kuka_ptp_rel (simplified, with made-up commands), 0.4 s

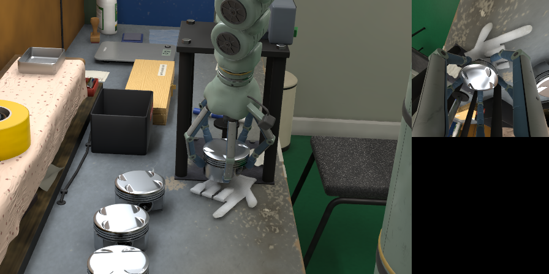R joints -25 21 -34 23 28 3 -11, 395 337 56, 36 2 -93, 25 96 11, 78, tips 0 -44 190, 46 -15 191, 26 36 191, -27 38 191, -45 -15 191. Torso joints 341. Camera -740 384 604, 91 -1 -41, 1 -100 5

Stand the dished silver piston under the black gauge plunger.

PTP_REL {A1 10.45, A2 1.18, A3 -2.06, A4 -2.90, A5 -18.98, A6 1.78, A7 13.40}
GRIP(62.9)
SET_torso({t1 1.1})
